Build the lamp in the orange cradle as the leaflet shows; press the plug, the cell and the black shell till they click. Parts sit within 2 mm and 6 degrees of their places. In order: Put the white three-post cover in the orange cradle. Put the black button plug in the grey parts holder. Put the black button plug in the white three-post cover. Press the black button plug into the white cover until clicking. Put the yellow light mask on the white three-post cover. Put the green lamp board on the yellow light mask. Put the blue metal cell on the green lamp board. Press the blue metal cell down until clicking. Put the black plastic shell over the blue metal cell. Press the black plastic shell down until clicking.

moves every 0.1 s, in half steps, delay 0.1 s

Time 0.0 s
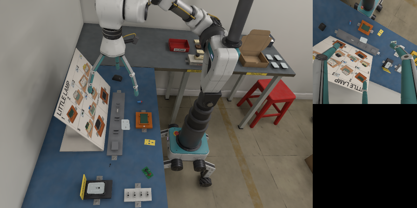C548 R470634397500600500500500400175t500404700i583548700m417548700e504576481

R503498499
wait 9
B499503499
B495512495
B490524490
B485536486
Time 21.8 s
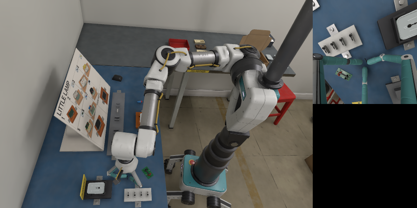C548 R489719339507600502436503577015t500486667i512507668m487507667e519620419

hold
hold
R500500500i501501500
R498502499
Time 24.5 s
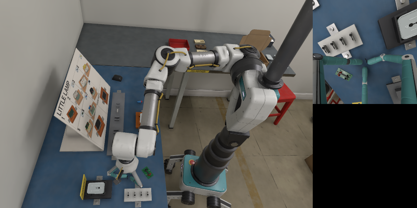C548 R489719339507600501436503577016t500486667i513508667m487507667e519620420

hold
hold
hold
hold
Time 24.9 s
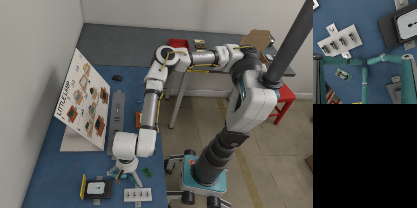C548 R489719339506600501436503577016t500486667i513507667m487507667e519620420

hold
R499498497500500504500
R499498497499500506500
R499500497498500511500
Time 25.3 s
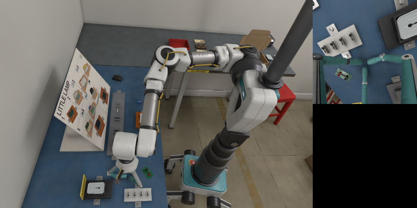C548 R489719339505600501436503577016t500486667i513507667m487507667e519620420

R501504498498500511500
hold
R501504498
R503502499499500502500
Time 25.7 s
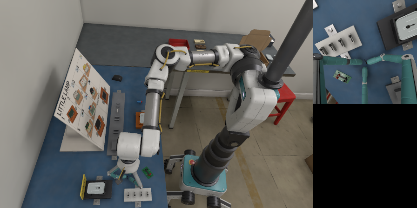C548 R488720338500600500436500577016t500486667i513507667m487507667e518619421

R504502500
R506500501t500499501
R509500501
R509500501
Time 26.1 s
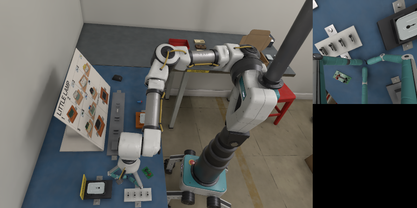C548 R489720338500600500436500577015t500486667i513507667m487507667e518619421

R509500501
Rt500498502
hold
Rt500497502
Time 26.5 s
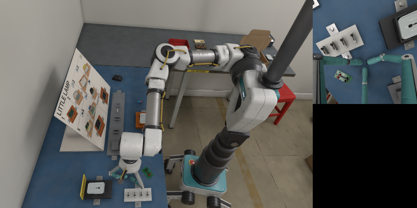C548 R490720338500600500436500577015t500487667i513507667m487507667e518619422

Rt500497502
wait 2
R501498498500504500500t500497502
R497496498500510500500e502494492
R496494495502514501500e503496490
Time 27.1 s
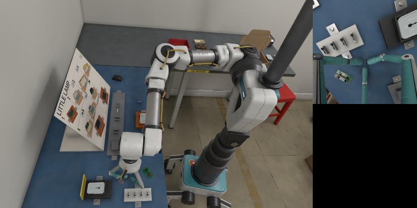C548 R489719338500600500439500579017t500484668i513507667m487507667e518618422

R494496494502516501500t500498502
R499502495t500500501
R499504497t500501499
hold
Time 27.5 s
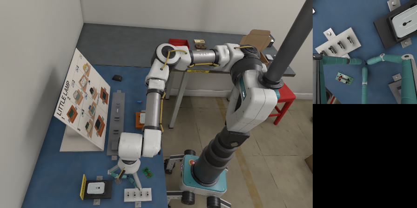C548 R489719338500600500443500582017t500485668i513507667m487507667e519618420

R500504500
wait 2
Rt500504500i496498500m504498500
hold
Rt500504500i496498500m504498500
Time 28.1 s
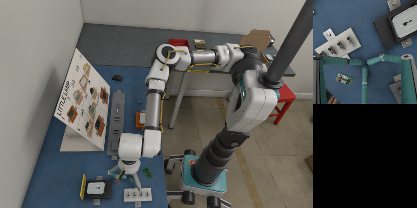C548 R488720338500600500444500583010t500488667i510505667m490506667e519618420

Rt500504501i496498500m504498500
Rt500504501i496498500m504498500
Rt500504501i496498500m504498500
Rt500504501i500501500m500501500
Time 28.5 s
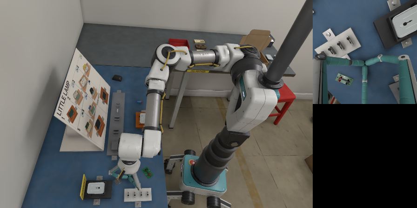C548 R488720338500600500444500583003t500493667i508504668m493504668e519618420

Rt500504501i500501500m500501500
Rt500500499i497499498m503499498
R502502501
Rt500500499m504497498
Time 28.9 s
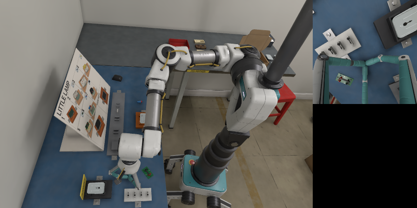C548 R488720338500600500444500583002t500495666i508504667m493504667e519618420

Ri496498499
Rm504499499
hold
hold
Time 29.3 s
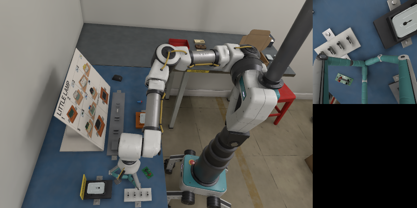C548 R488720338500600500444500583001t500495666i508503667m493503667e519618420

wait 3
R513500501i498499500m502499500
R522500501t500501500i499500500m501500500
R527498502t500499500i501500500m499500500
R526496503t500498500i502501500m498501500
R520496502t500497500i502501500m497501500
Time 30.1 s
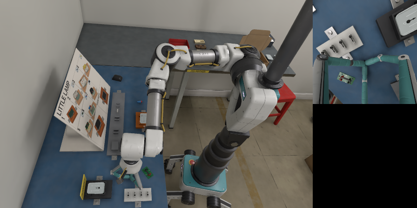C548 R491720338500600500444500583002t500494667i508504668m493504668e518617421

R517494503t500494500i503503500m496502500
R515492502t500493501i503503500m496503500
R516492500e501490503
R515494502e501490503
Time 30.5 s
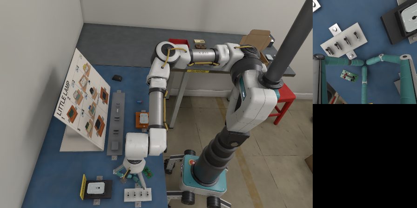C548 R494719338500600500443500582013t500487667i512506668m488506668e518616422

R515496502t500499500
R515496502
R513496501
R511492502
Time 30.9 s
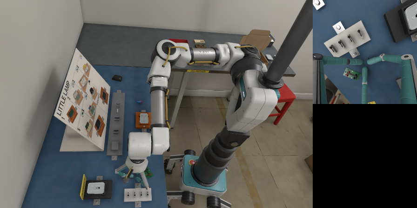C548 R496718339500600500444500583016t500486667i512507668m487507668e518615423

R507488500
R503482499
R500480500
R498484499
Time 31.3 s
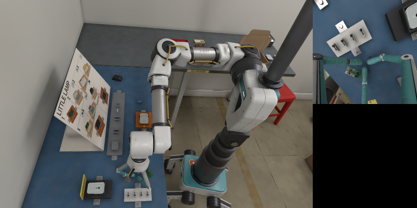C548 R497717339500600500443500582016t500486667i512507668m487507668e518614423

R500490500
hold
hold
hold
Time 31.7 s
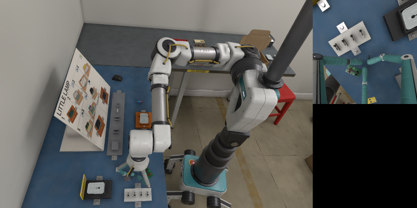C548 R497715339500600500443500582016t500486667i512507668m487507668e518613423

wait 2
R499498497500508500500
R495498497500520500500
R487498495500538500500
R482500494500550500500
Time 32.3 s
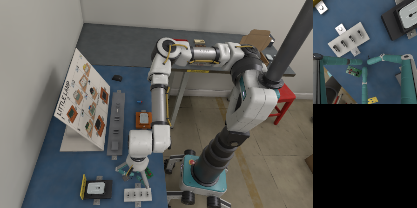C548 R496715338500600500451500587016t500486667i512507668m487507668e519613423

R482510494499548502500e502506489
R489522496499534502500e502508489
R495526497500518500500
R498524499500508500500
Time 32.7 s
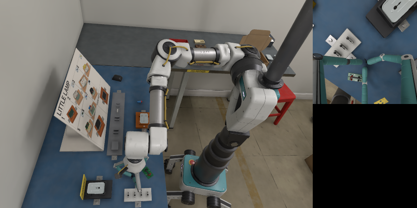C548 R493718338500600500472500596016t500486667i512507668m487507668e519614421

R501516498
hold
hold
Rt500502501i497499500m503499500
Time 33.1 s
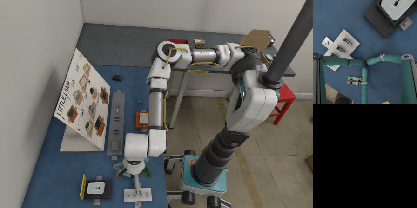C548 R493720338500600500473500596015t500486667i512507668m487507667e519615420

Rt500504501i496498500m504498500
Ri496497500m504498500
Rt500504501i496497500m504497500
Rt500504501i496497500m504498500
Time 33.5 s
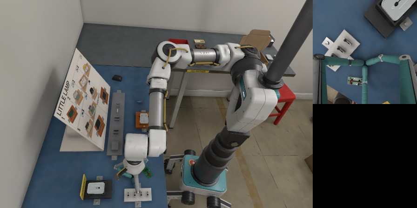C548 R493720337500600500473500596006t500491667i508504667m491505667e519616420

Rt500504501i500501500m501500500
Rt500504501i500501500m499501500
Rt500499500i498500499m502499499
Rt500499500i497498499
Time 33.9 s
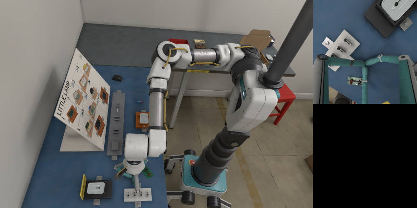C548 R493720337500600500473500596002t500495666i507504667m492504667e519615420

Rt500499500m503498499
hold
Ri497499499
hold
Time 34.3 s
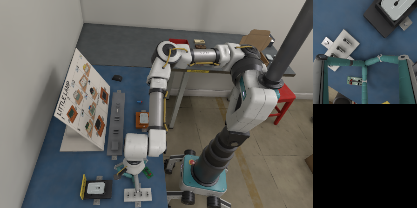C548 R493720338500600500473500596002t500494666i507503667m492503667e519616420

R502494501
R502486501
R503472499
R503462499
R503460499
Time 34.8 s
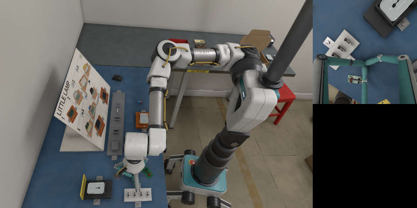C548 R493716338500600500473500596002t500494667i507503668m493503667e519614421

R503466499
R500476500
hold
hold
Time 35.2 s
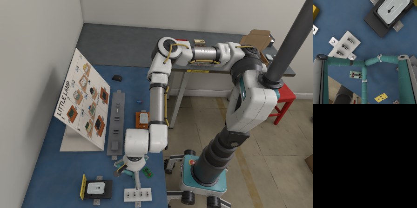C548 R493712338500600500473500596002t500494667i507503668m493503667e519612422

hold
R503498499
hold
R501498505500496500500
R499496513500488500500
R495490532500470500500
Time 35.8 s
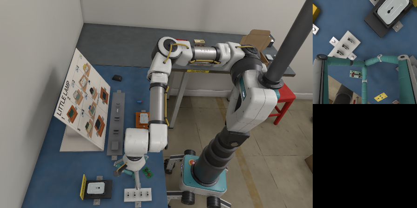C548 R493712338500600500471500596002t500494667i507503668m493503667e519612423

R492484553500450500500e492488553
R490480573500430500500
R487476590500416500500
R485474598500408500500
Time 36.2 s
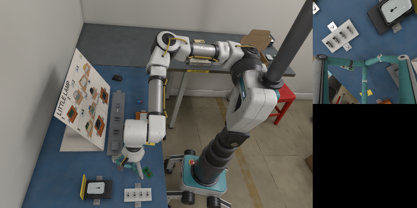C548 R491710349500600500440500580002t500494667i507503668m493503667e517609433

R485472602500404500500e499486598
R485472602500402500500
R485472602500402500500
R485474602503400499500
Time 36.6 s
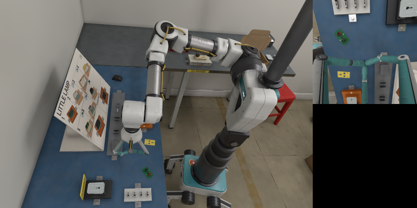C548 R488705366500600499407500537002t500494667i507503668m493503667e518607450

R485478602503400499500
R485482602503400499500e517498591
R486486600500402500500e519500587
R485488602500402500500e523498587
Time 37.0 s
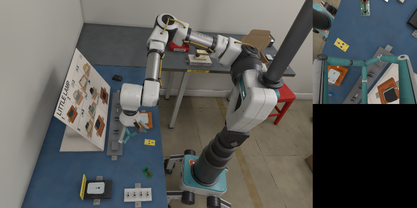C548 R486702383500600499402500482002t500494667i507503668m493503667e520607465

R486492600500402500500
R483494601503402499500
R484498599503402499500
R484502599503402499500
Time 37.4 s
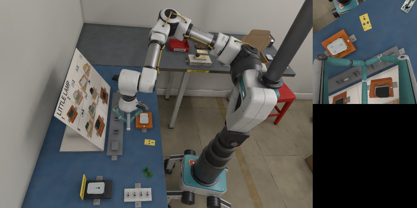C548 R483701400500600500426500433002t500494667i507503668m493503667e525608479

R486506600500400500500e533514575
R485510602500400500500e536516574
R485512602502400501500e535514567
R485516602502402501500e538516566
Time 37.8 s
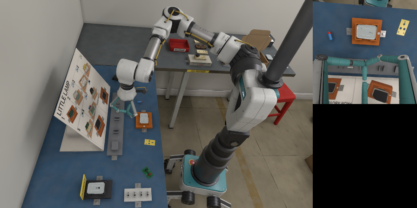C548 R480703417501600499473500404002t500494667i507503668m493503667e531610492

R485518602502402501500e537520560
R485520602500400500500e538522559
R483522601500400500500e536522553
R484522599502402501500e539520553
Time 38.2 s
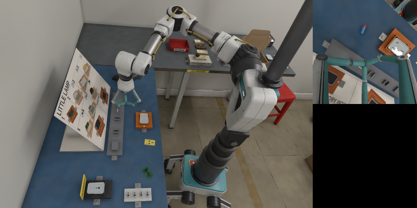C548 R477707436501600499535499406002t500494667i507503668m493503667e537613501

R485520598502404501500e537516547
R488522588502412501500
R489524575502426501500
R492526553500446500500
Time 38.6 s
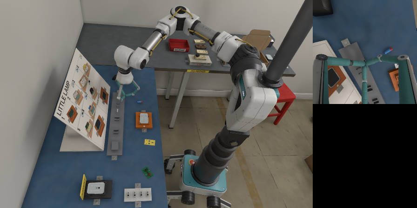C548 R475710449500600500571500430002t500494667i507503668m493503667e543616508

R495526529500468500500
R498520511
hold
R501504498
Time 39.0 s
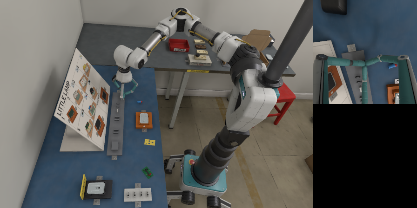C548 R475714453501600500581499441002t500494667i507503668m493503667e544619510

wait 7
R502496497
hold
hold
R500504496
R500510496
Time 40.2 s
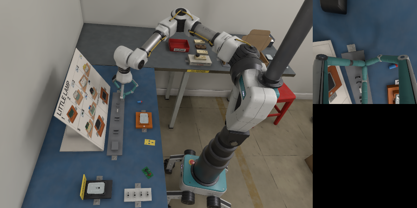C548 R475715453500600500581500441002t500494667i507503668m493503667e544619509

R502516497
R501516498
R501514498
R501510498
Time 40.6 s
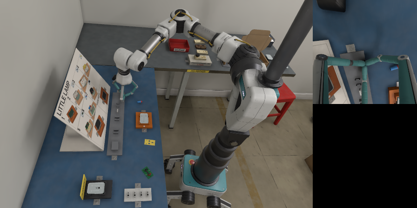C548 R475718453500600500581500441002t500494667i507503668m493503667e543620509

R501506498
hold
hold
hold
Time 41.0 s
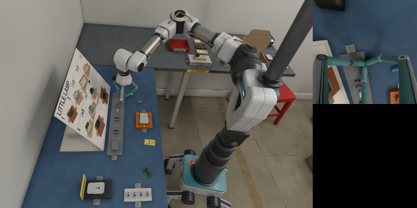C548 R474718453500600500581500441002t500494667i507503667m493503667e543621509

hold
Ri498500499m502500499
Rt500496500i501501499m499502499
Rt500493501i504503500m496503500
Rt500492501i505504500m495504500
Rt500493502i505503501
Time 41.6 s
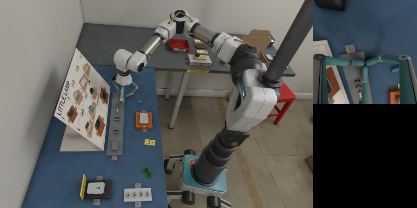C548 R474718453500600500581500441010t500489667i510506667m489506667e543621509

Rt500494501
Ri501500500
Rt500496501
hold
Rt500498502
hold
R501498498t500499502
R503496495499504506500
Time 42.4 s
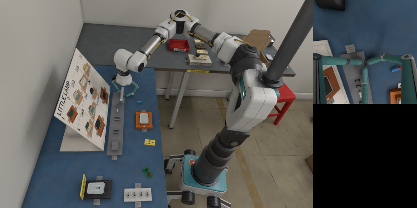C548 R474718453500600500581500441017t500484667i513507667m488507667e543621509

R503494490494512518500
R505492491489520526500t500500501e540502539
R506490494490528529500
R503490499490532529500t500501499
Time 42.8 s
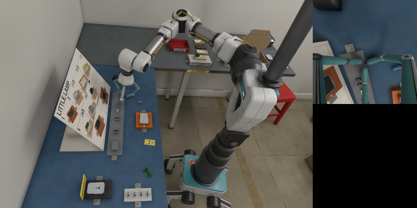C548 R474717452486599497572508432017t500484669i513507667m488507667e548621514

R502492501492536530500t500501499
R501496503493536528500t500501499
R502498501495534529500
R500498500496526523500
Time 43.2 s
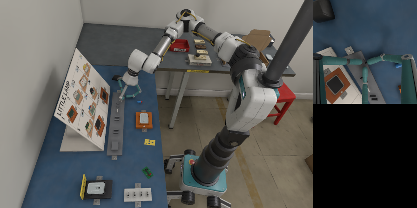C548 R473717453472596497558515420016t500485668i513507667m488507667e554624519

R501498498
hold
hold
hold
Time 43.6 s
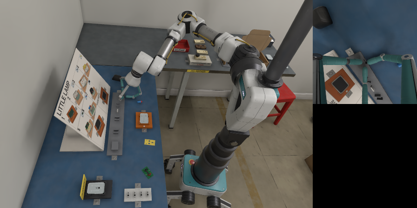C548 R472717453466594498551517416016t500485668i513507667m488507667e556626520

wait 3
R498500499502500497500
R497502501501500494500
R496502500501500491500
R497502498
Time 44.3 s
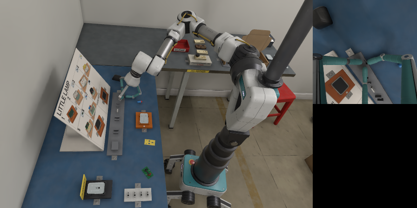C548 R472717453469595499552516416016t500485668i513507667m488507667e555625520

R497500498500500496500
R497500498
hold
hold
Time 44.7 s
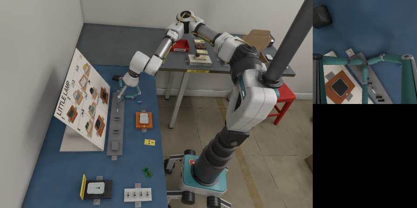C548 R471718453471596499552515416016t500485668i513507667m488507667e554625519

R502496497
R501494498
hold
R501494498
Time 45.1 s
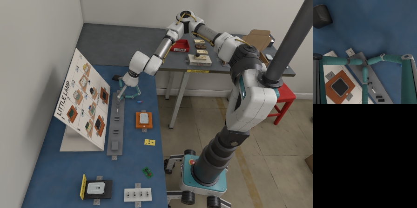C548 R471717453471596499552515416016t500485668i513507667m488507667e554625519

R501494498
R499494497
hold
hold
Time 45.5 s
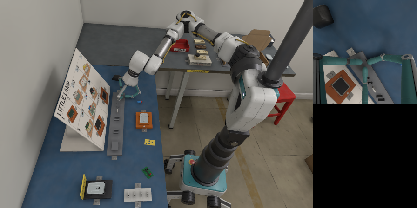C548 R471717453471596499552515416016t500485668i513507667m488507667e554625519

hold
hold
hold
R504492498501498498500
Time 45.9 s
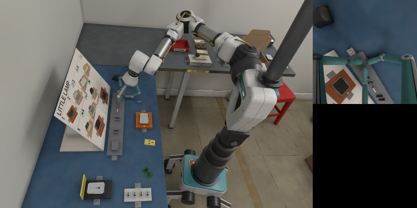C548 R471717453471596499552515416016t500485668i513507667m488507667e554625519

R505488499502496497500
R505486499506484494500
R506492497509472489500
R506494497512458484500
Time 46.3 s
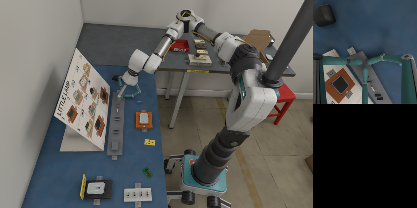C548 R472716453475597499561515422016t500485668i513507667m488507667e553623518

R506496497512450479500e477478480
R506496497512444479500
R508498498511442476500
R506498497510442478500
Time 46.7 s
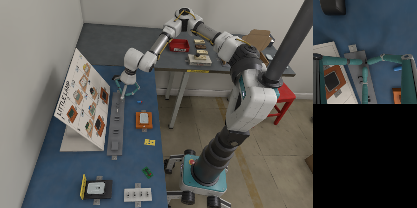C548 R473716453485599499581511442016t500485668i513507667m488507667e549620514

R507498495508444479500e472484472
R506498497504452481500e478490478
R506498497503460483500
R505502499502472489500
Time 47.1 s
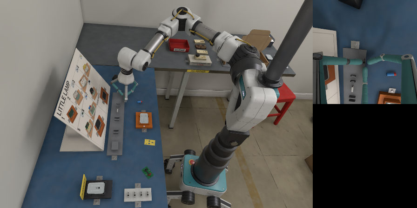C548 R475716453497600500595503468016t500485668i513507667m488507667e545618510

R504506498501484494500
R504506498501492498500
hold
R501500498
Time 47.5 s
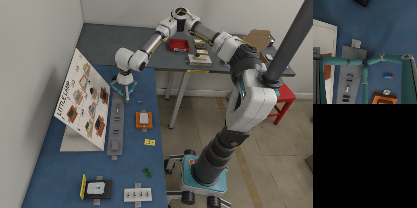C548 R475717453500600500597500475016t500485668i513507667m488507667e544618509

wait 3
R503500499
R503502499
R503504499
R503504499
